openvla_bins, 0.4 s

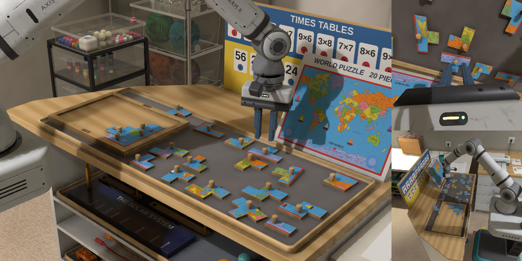R 162 8 1349, -1 90 44, -94 -15 30, 22. Base. Camera 667, 0 -90 -44

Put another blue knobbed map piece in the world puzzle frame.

129 130 129 128 128 128 50 128 128 128
